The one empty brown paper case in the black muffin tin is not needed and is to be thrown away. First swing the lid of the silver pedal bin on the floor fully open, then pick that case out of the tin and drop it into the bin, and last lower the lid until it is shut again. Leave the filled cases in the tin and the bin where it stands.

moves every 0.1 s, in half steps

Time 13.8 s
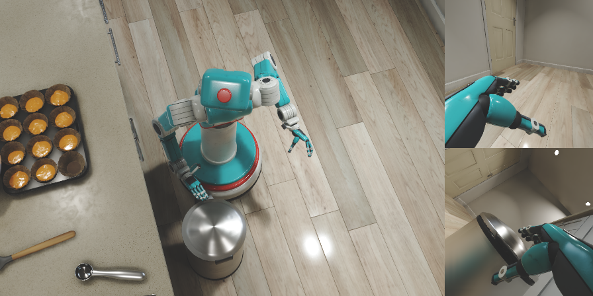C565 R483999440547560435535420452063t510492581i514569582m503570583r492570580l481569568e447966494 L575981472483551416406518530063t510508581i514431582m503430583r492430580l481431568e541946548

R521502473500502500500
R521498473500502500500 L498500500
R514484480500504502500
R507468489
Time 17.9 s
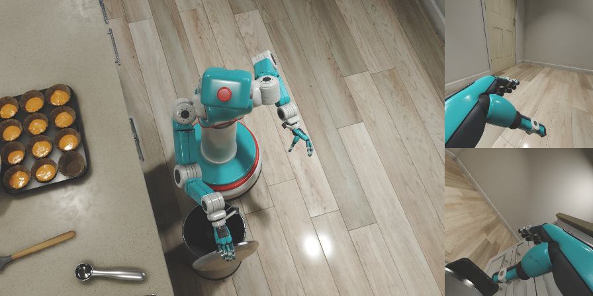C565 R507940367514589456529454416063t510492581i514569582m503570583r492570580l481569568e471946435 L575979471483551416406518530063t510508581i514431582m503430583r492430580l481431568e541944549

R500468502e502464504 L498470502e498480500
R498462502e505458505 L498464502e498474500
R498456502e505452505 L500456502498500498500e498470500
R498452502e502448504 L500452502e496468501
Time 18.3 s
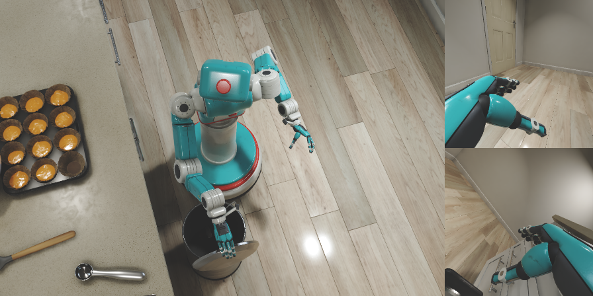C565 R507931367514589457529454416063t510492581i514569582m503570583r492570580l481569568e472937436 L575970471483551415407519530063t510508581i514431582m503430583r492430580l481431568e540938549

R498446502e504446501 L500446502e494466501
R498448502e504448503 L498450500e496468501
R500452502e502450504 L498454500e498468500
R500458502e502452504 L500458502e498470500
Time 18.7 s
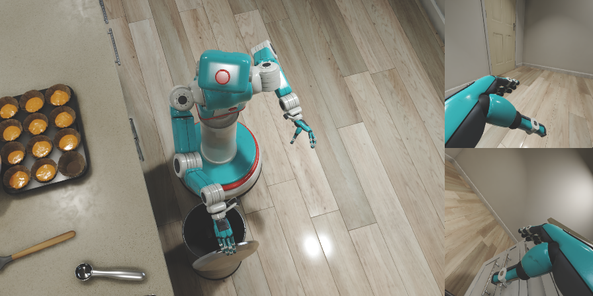C565 R507921367514589456529454416063t510492581i514569582m503570583r492570580l481569568e472926436 L575961471483550415407519530063t510508581i514431582m503430583r492430580l481431568e539930550

R498460502e503454506 L500460502e498470498
R498460502e503454506 L498460500e500470498
R498458502e502452504 L498458500e498470498
R498458502e502452504 L500460502e498470498
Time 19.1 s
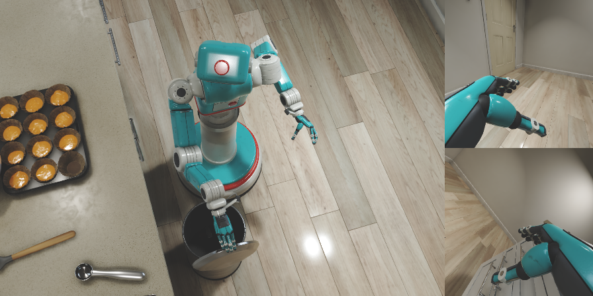C565 R507912367514589456529454416063t510492581i514569582m503570583r492570580l481569568e473916437 L575951471483550415407519530063t510508581i514431582m503430583r492430580l481431568e539923550

R498456502e502452504 L500458502e498468498
R500458502e502452504 L498458502e500468498
R500460502e502452504 L498460502e498470498
R498460502e502454504 L500460502e500470498
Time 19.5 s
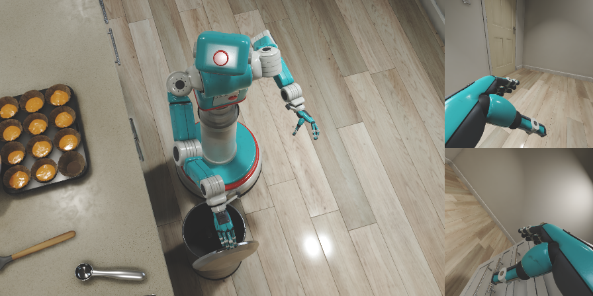C565 R507903367514589457529454416063t510492581i514569582m503570583r492570580l481569568e473906438 L575943471483550415407519530063t510508581i514431582m503430583r492430580l481431568e538916551

R498460502e502454504 L500460500e500470498
R498460502e502454504 L498460500e500470498
R498462502e502454504 L498462502e498470498
R498462502e502454504 L500462502e498470498
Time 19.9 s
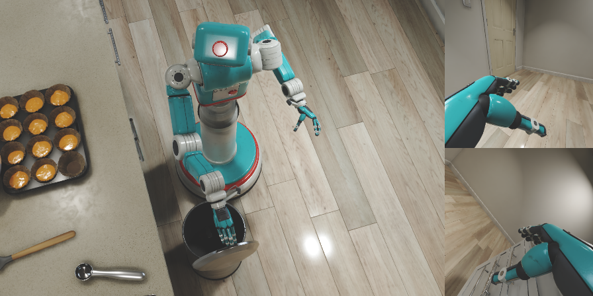C565 R507895367514589457529454416063t510492581i514569582m503570583r492570580l481569568e473897439 L575934471483550415407519530063t510508581i514431582m503430583r492430580l481431568e538908551

R500460502e502454504 L500460502e499468496
R500458502e502452504 L498460502e500468498
R498458502e502452504 L498460502e498468498
R498458502e502452504 L500458502e498468496
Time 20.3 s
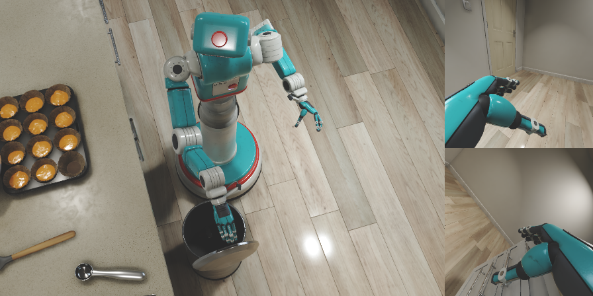C565 R507886367514589457529454416063t510492581i514569582m503570583r492570580l481569568e474887440 L575926471483550415407519530063t510508581i514431582m503430583r492430580l481431568e538901551

R498460502e502452504 L500458502e499468496
R498460502e502454504 L498460500e500468498
R498460502e502454504 L498460500e499468496
R498458502e502454504 L498460502e499468496
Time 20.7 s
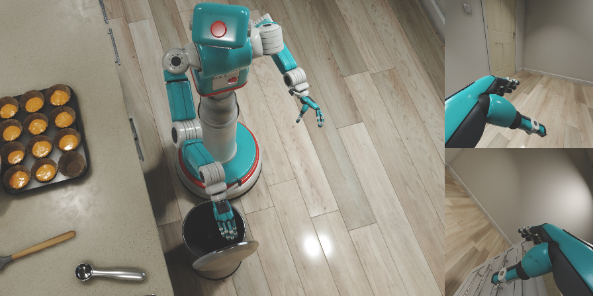C565 R507879367514589457529454416063t510492581i514569582m503570583r492570580l481569568e474877441 L575918471483551415407519530063t510508581i514431582m503430583r492430580l481431568e538894551

R499460504e502454504 L500460502e499468496
R499458504e502452504 L498458502e499466496
R498458502e502450504 L498460502e499466496
R498458502e502450502 L498460502e499466496
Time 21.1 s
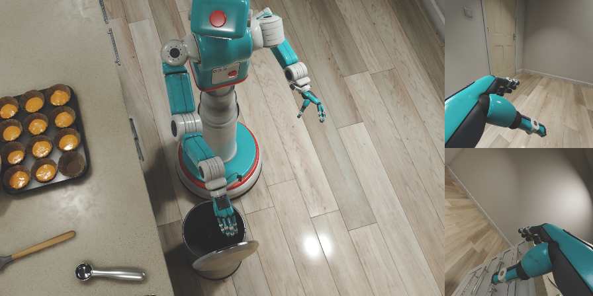C565 R507870367514589457529454416063t510492581i514569582m503570583r492570580l481569568e474868442 L575909471483550415407519530063t510508581i514431582m503430583r492430580l481431568e537886551

R498458502e502452502 L500458502e499466496
R498458502e502452502 L500458502e499466496
R498460502e502452504 L498458502e499466496
R499460504e502452504 L498460500e499466496
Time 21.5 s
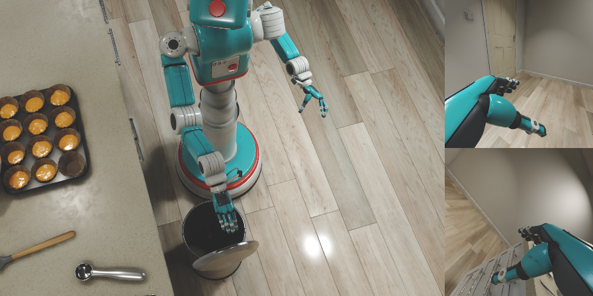C565 R507861367514589457529454416063t510492581i514569582m503570583r492570580l481569568e474858442 L575900471483551415407519530063t510508581i514431582m503430583r492430580l481431568e537878551

R499458504e502450504 L498458500e499464496
R498456502e504448501 L500456502e499464496
R498456502e504448501 L500456502e499464496
R498458502e502450502 L498458502e499464496
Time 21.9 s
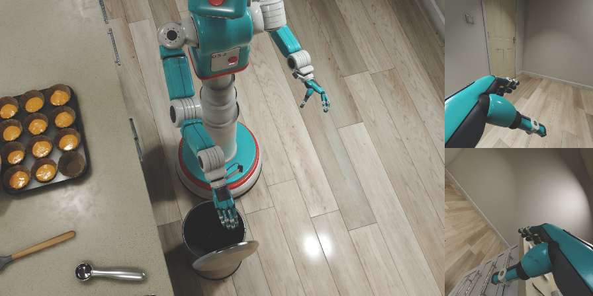C565 R507853367514589457529454416063t510492581i514569582m503570583r492570580l481569568e475848443 L575892471483550415407519530063t510508581i514431582m503430583r492430580l481431568e537870551

R498458502e502450502 L498458502e499464496
R499462504e502452502 L498462502502500502500e499464496
R499466504e502454504 L498468502e501464496
R499474504e504462503 L498474502500500500500e501470496
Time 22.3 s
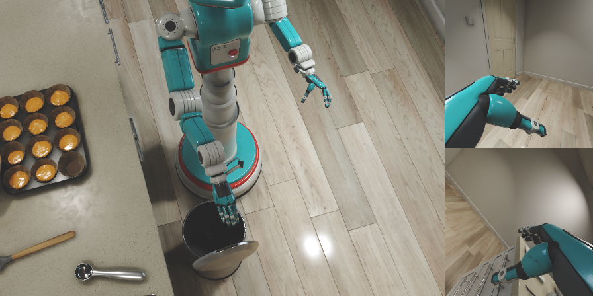C565 R507845367514589457529454416063t510492581i514569582m503570583r492570580l481569568e475838444 L575884471483551416406518530063t510508581i514431582m503430583r492430580l481431568e537861551

R498480502e504472501 L500480502e501480496
R498488502e502482500 L500486502e499492496
Re502492500
hold
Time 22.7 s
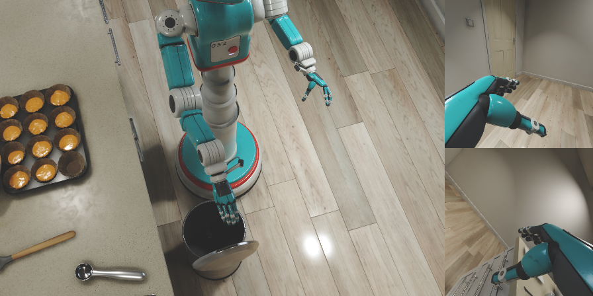C565 R507843367514589457529454416063t510492581i514569582m503570583r492570580l481569568e475834444 L575882471483551416406518530063t510508581i514431582m503430583r492430580l481431568e537858551

L498498502
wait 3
Rr500499500
Ri501500500r500487500l500495503
Rm501500500r501466491l502476504
Ri502500500r502459472l505460491
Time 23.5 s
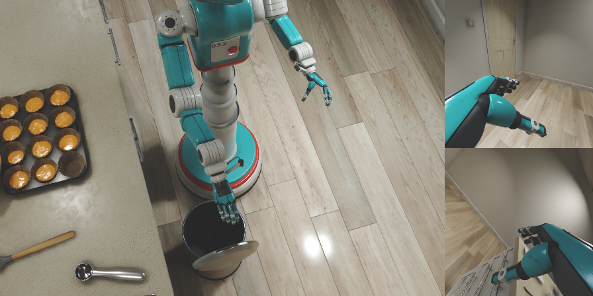C565 R507843367514589457529454416063t510492581i514569582m503570583r492563581l481566569e475835444 L575882471483551416406518530063t510508581i514431582m503430583r492430580l481431568e537858551

Rm501500500r501471465l504464474
Rm501500500r501489472l504481470
Rl501496481
hold
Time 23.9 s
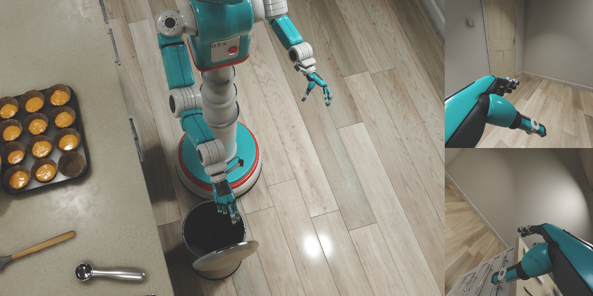C565 R507843367514589457529454416063t510492581i516569582m504570583r493527545l486526543e475835444 L575882471483551416406518530063t510508581i514431582m503430583r492430580l481431568e537858551

R495498505t500507501i500495501m500494500l500500496
R477500511500504500500t500515501i500486501m500488500
R456502520500510498500m500488500
R431506529498516498500t500512500i500490500m500488500e447546515
